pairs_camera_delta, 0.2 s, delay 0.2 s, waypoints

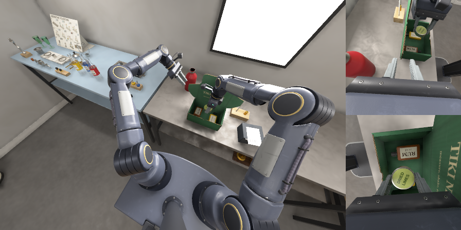R 231 -47 751, -9 50 86, 42 -76 49, 56. L 75 -221 767, 65 64 42, -38 75 -55, 31. Base. Head 25 57. Camera 733, 0 -54 -84

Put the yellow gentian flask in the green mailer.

R: position x=+0 y=+0 z=-1 rotation rx=+0.6 ry=-0.2 rz=+0.1 grip=-7 | L: position x=+8 y=+6 z=+9 rotation rx=+2.4 ry=+3.9 rz=+0.5 | base forward=+0 left=+0 turn_left=+0.0
